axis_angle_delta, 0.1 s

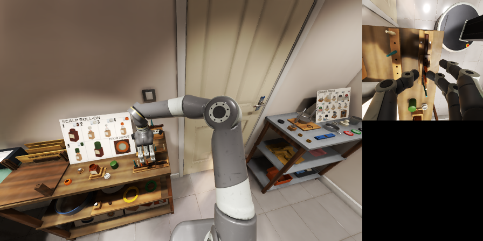R 505 311 121, -9 -1 -100, -99 -13 9, 16, tips 0 -21 176, 30 50 183, 0 19 178, -30 50 183. Base. Camera 25 150 721, 79 -7 -61, -8 -100 0

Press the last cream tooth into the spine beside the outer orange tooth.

position: 3.9 -3.2 0.3; rotation: -0.47 0.86 -0.18 0.3; thumb: 0.0 0.0 0.0; index: 0.0 0.0 0.0; middle: 0.0 0.0 -0.1; ring: 0.0 -0.1 0.0
base: 0.0 0.0 0.0
